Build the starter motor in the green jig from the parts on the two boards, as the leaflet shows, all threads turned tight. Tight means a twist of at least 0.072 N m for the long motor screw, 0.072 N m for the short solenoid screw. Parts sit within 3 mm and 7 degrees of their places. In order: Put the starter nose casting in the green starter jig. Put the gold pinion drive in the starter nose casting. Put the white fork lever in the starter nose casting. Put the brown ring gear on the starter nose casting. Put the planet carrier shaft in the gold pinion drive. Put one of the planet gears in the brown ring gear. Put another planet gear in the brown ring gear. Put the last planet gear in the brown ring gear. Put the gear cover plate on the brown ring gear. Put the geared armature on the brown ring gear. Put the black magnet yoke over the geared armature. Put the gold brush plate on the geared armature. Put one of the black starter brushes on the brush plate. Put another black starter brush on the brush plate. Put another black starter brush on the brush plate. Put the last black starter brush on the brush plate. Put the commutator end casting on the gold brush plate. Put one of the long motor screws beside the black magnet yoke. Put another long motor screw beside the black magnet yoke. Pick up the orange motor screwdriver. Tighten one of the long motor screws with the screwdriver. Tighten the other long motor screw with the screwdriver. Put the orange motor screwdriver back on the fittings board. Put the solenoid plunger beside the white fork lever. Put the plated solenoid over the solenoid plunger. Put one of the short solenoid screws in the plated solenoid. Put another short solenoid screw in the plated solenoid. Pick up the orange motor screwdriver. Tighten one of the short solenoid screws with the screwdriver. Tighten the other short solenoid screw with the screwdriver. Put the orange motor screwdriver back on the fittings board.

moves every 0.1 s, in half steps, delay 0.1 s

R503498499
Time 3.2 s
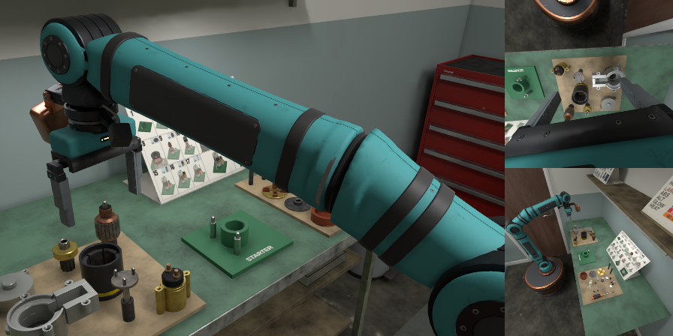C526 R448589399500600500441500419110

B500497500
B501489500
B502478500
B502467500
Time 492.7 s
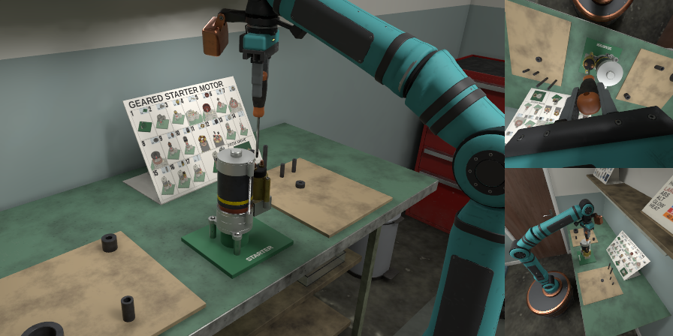C526 R507571494500600500477500403031

R488496514500408500500
R489500512500410500500
R491504513498410499500
R492508510498410499500
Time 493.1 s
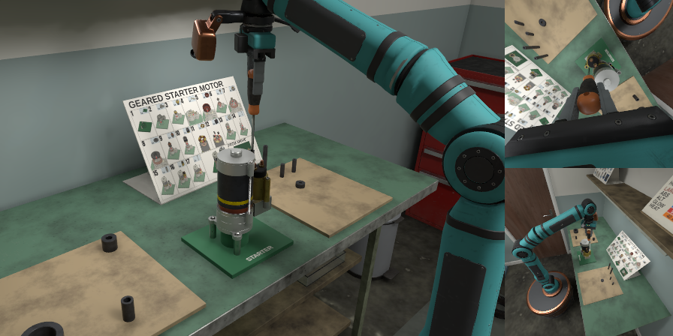C526 R504571497500600500536500407031

R493510508498408499500
R496510503500408500500
R499510502500410500500
R499510502500410500500
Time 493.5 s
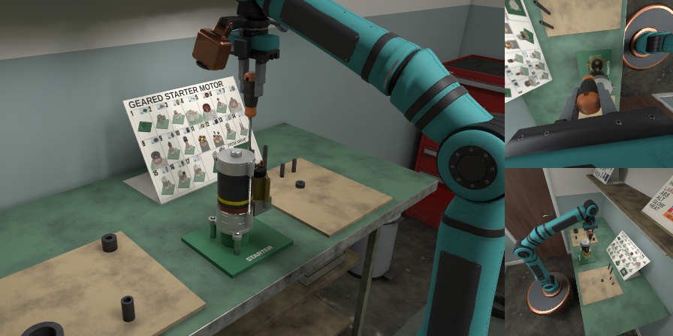C526 R503574499501600500582499443031

R499512502500410500500
R500514500500414500500
R501514498500422500500
R503512499500440500500
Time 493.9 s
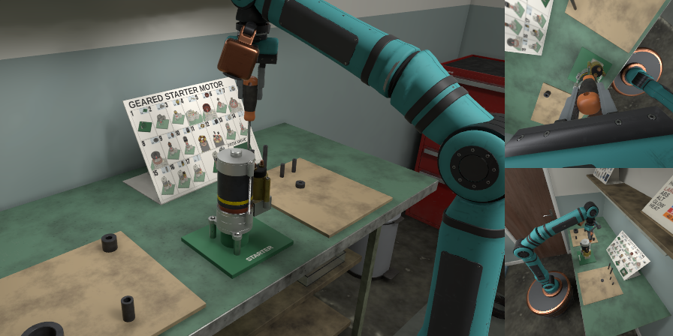C526 R502576499500600500600500498031

R501506498500460500500
R501502498500480500500
R501500498500492500500
hold
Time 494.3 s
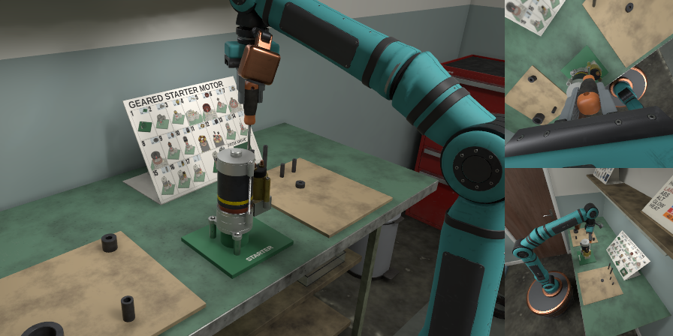C526 R502578499500600500596500528031

hold
R501496498500500500500
hold
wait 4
R504502497500498500500
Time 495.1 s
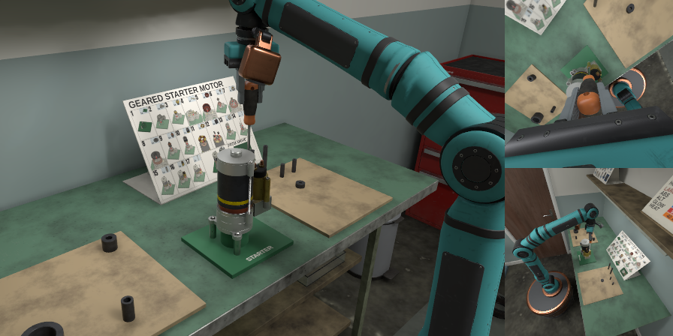C526 R502578500500600500596500529031

R505506496
R504510497
R504510497
hold
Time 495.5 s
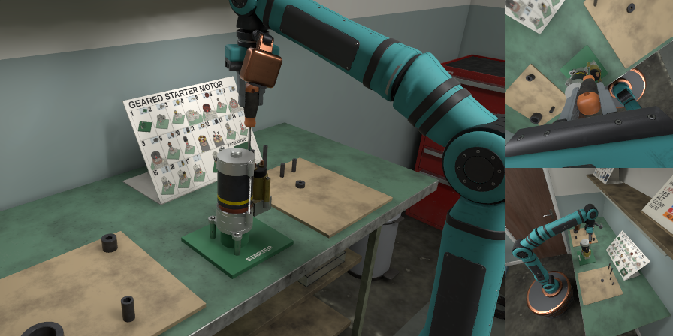C526 R503580499500600500595500530031

hold
R500502500500500500500
hold
hold
